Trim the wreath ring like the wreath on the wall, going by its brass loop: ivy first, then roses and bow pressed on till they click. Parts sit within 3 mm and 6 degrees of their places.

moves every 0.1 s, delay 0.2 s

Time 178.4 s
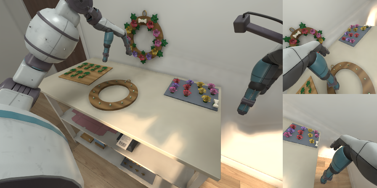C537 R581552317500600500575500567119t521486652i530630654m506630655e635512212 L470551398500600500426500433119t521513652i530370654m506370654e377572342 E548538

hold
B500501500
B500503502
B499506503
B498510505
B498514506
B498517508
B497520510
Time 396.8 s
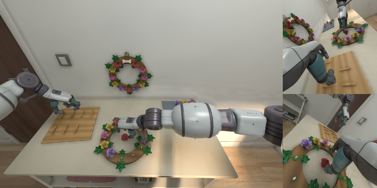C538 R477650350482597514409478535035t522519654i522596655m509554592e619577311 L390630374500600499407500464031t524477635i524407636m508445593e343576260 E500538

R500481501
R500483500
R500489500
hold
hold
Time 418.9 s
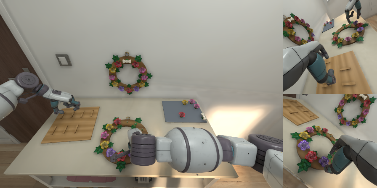C538 R494646328500600501484499599033t521521654i521594655m509555593e614603300 L391630374500600500407500464031t524477635i524407636m508445593e344576260 E500538

R547499549502507500500e532479486
R546501548502506500500e528483486
R546500548502506500500e525483487
R546500548502506500500e522485488
R546499549503506500500e518485489
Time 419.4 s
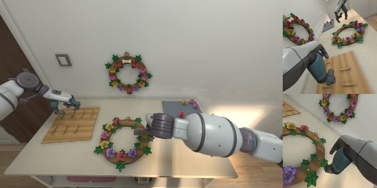C538 R516644352501600503494497600033t521521654i521594655m509555593e630592294 L391630374500600500407500464031t524477635i524407636m508445593e343576260 E500538

R546500548503506500500e515487491
R546501548503506500500e512489493
R546501548502507500500e509491495
R546499549502507500500e506491497
R546499549503506500500e504492499
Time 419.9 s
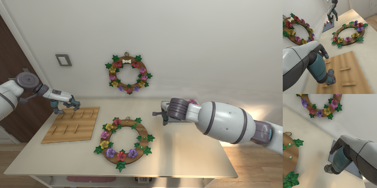C538 R539645376501600506504494600033t521521654i521594655m509555593e639585290 L390630374500600499407500464031t524477635i524407636m508445593e343576260 E500538

R546501548503506500500e503494501
R546501548503506499500e500495504
R545500548502506499500e497496506
R544500548502506500500e494496508
R544501547503506500500e492498510
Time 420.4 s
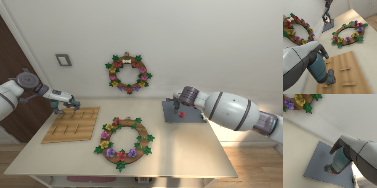C538 R563645401503600509515491598033t521521654i521594655m509555593e641581290 L391630374500600499407500464031t524477635i524407636m508445593e343576260 E500538

R541502543503506499500e492498510
R534503536502505499500
R522505525502503499500
R513506514
R505506505501501499500
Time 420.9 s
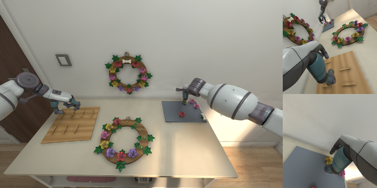C538 R584645424504599511525488596033t521521654i521594655m509555593e637579295 L391630374500600499407499464031t524477635i524407636m508445593e343576260 E500538

hold
hold
hold
R499500500
hold
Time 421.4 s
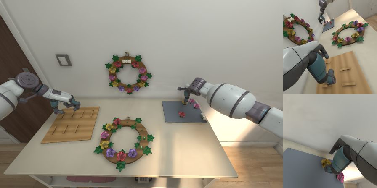C538 R588647428505599512527487596033t521521654i521594655m509555593e635580296 L390630374500600500407500464031t524477635i524407636m508445593e343576260 E500538

R499501500i500501500
R500505499t500498500i500502500
R501511499500500501500
R501517499
R500520499
R500518499
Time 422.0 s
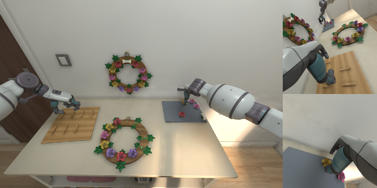C538 R588649427505599512527487596035t521520654i521596655m509555593e635581296 L391630374500600500407500464031t524477635i524407636m508445593e343576260 E500538

R501514499
R501507500
hold
R500500500
hold
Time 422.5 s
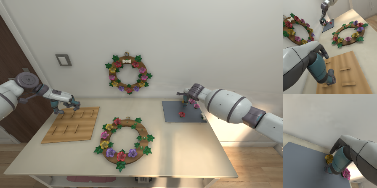C538 R588657427504599512527487596036t521520654i521596655m509555593e634585295 L391630374500600499407500464031t524477635i524407636m508445593e343576260 E500538

hold
Rt500505500i500496500
Rt501508500i501492500
Rt500511500i501490500
Rt500505500i500494500
Rt500500499i500498499
Rm500500499
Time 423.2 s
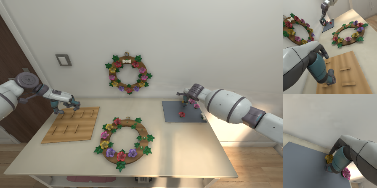C538 R588657427504599512527487596026t521526654i522590655m509555593e634585295 L390630374500600500407500464031t524477635i524407636m508445593e343576260 E500538

hold
Ri500499500m500500498
hold
hold
R500493500
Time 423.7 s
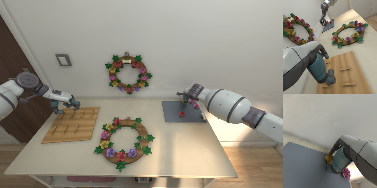C538 R588657427504599512527487596027t521525653i522589654m509555592e634585295 L390630374500600499407500464031t524477635i524407636m508445593e343576260 E500538

R499483499e505490500
R495469495500499500500e509485499
R488462487500497500500e513483495
R474469472500495500500e514489490
R462481459500494500500e514495487
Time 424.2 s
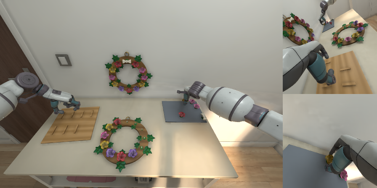C538 R587650426504599513526487596026t521525653i522589655m509555591e636582295 L390630374500600499407500464031t524477635i524407636m508445593e343576260 E500538

R454494451499493500500e511501486
R452499449499493500500e509504488
R451499449499493501500e506504490
R452503448499493501500e504506493
R452500449499493500500e501506495
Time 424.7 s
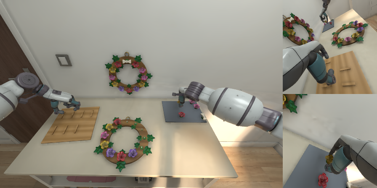C538 R569641407503599514516486598026t521525653i522589655m509555591e642580289 L390630375500600500407500464031t524477635i524407636m508445593e343576260 E500538

R451501449499493500500e498508498
R451500449499493500500e495509500
R452502448499493500500e493511502
R452500449499493500500e491512504
R452500449499493501500e487514507
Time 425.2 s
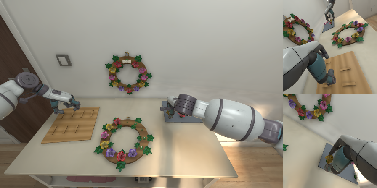C538 R545641381501599514505486599026t521525653i522589655m509555591e642583287 L390630375500600499407500464031t524477635i524407636m508445593e343576260 E500538

R451501449499493501500e484516509
R452501450499493500500e481518511
R452499450499492500500e476518513
R453501450499493500500e474520513
R457503455499494500500e473520512
